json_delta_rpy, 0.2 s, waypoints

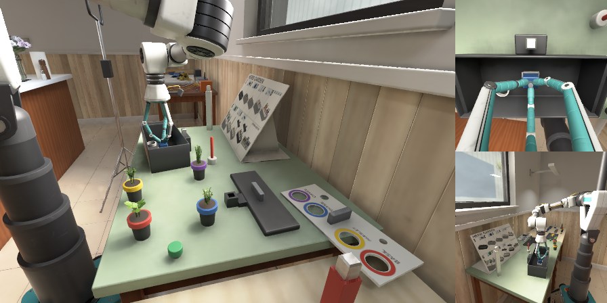R 392 76 56, -1 -1 -100, -65 -76 2, 11, tips 0 -13 199, 10 5 200, -10 5 200. Base. Camera 140 -704 362, 53 74 -41, 82 -58 1

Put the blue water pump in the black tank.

{"arm": {"position": {"x": 0.2, "y": -0.1, "z": 0.3}, "grip": 0.09, "thumb": {"thumb_x": 0.0, "thumb_y": -3.6, "thumb_z": 0.0}, "index": {"index_x": 3.0, "index_y": 1.9, "index_z": 0.0}, "middle": {"middle_x": -3.0, "middle_y": 1.9, "middle_z": 0.0}}, "base": {"forward": 0.0, "left": 0.1, "turn_left": 0.0}}
